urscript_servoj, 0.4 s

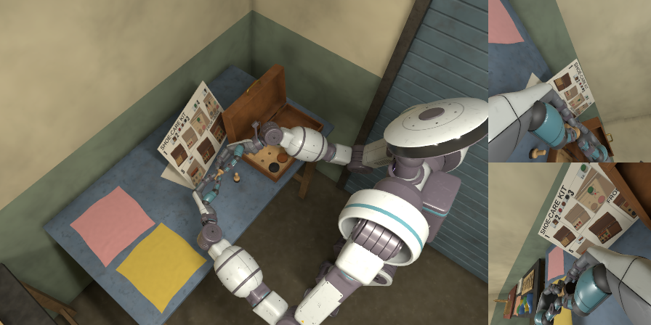R joints 28 13 -26 106 53 -57 84, 642 126 218, -6 99 -9, 83 0 -55, 19, tips 21 38 153, 31 79 155, 6 77 153. L joints 14 35 -9 102 106 -40 38, 641 181 215, 6 -99 10, -95 -3 30, 6, tips 21 -44 153, 30 -68 154, 5 -71 155. Torso joints 553. Base. Camera 105 748 1608, 30 -43 -85, -83 -56 0
servoj([0.4868, 0.2239, -0.4551, 1.8510, 0.9212, -0.9897, 1.4577]) # right
rq_move(214) # right
set_thumb([0.021, 0.038, 0.153]) # right
set_index([0.031, 0.079, 0.155]) # right
set_middle([0.006, 0.077, 0.153]) # right
servoj([0.2465, 0.6112, -0.1531, 1.7751, 1.8503, -0.6948, 0.6609]) # left
rq_move(243) # left
set_thumb([0.021, -0.044, 0.153]) # left
set_index([0.030, -0.068, 0.154]) # left
set_middle([0.005, -0.071, 0.155]) # left
set_torso([0.553])
set_base([0.000, 0.000, 0.0000])

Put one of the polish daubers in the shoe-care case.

rq_move(246) # right
set_thumb([0.024, 0.052, 0.149]) # right
set_index([0.030, 0.067, 0.151]) # right
set_middle([0.006, 0.076, 0.152]) # right
rq_move(199) # left
set_thumb([0.021, -0.034, 0.153]) # left
set_index([0.030, -0.081, 0.154]) # left
set_middle([0.006, -0.082, 0.155]) # left
set_base([0.000, 0.000, 0.0001])
